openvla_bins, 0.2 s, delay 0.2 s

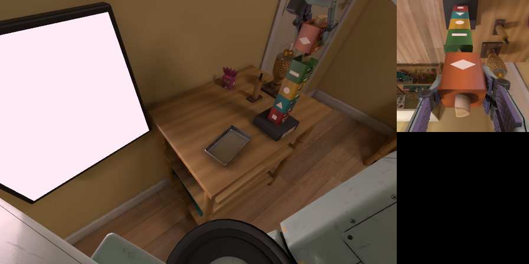R 291 -249 435, 41 35 84, -56 -63 54, 49. Base. Camera 505, 0 -66 -75

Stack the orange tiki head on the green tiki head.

129 133 133 128 128 128 84 128 128 128
